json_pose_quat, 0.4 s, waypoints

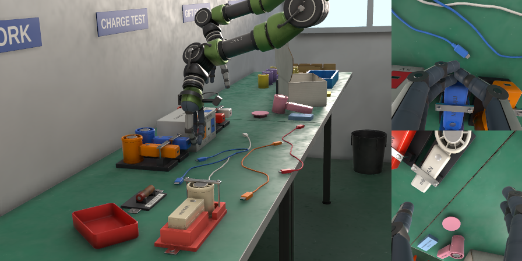R 605 -230 950, 0 0 -100, 71 -71 0, 126, tips 0 -75 146, 12 74 147, -12 74 147. L 519 251 861, -1 -1 -100, 0 100 -1, 0, tips 0 5 145, 12 -4 146, -12 -6 146. Base. Camera -27 1644 1263, 35 -90 -24, -94 -35 -5
{"right": {"position": [0.605, -0.230, 0.950], "rotation": [0.001, 0.923, 0.384, -0.001], "gripper": 0.126, "thumb": [0.000, -0.075, 0.146], "index": [0.012, 0.074, 0.147], "middle": [-0.012, 0.074, 0.147]}, "left": {"position": [0.519, 0.251, 0.861], "rotation": [0.006, -0.001, -1.000, 0.003], "gripper": 0.000, "thumb": [0.000, 0.005, 0.145], "index": [0.012, -0.004, 0.146], "middle": [-0.012, -0.006, 0.146]}, "base": [0.000, 0.000, 0.000]}

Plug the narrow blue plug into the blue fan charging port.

{"right": {"position": [0.596, -0.226, 0.948], "rotation": [0.009, 0.912, 0.410, 0.012], "gripper": 0.117, "thumb": [0.000, -0.066, 0.146], "index": [0.012, 0.065, 0.147], "middle": [-0.012, 0.065, 0.147]}, "left": {"position": [0.520, 0.251, 0.861], "rotation": [0.003, 0.000, -1.000, 0.003], "thumb": [0.000, 0.006, 0.145], "index": [0.012, -0.005, 0.146], "middle": [-0.012, -0.007, 0.146]}}
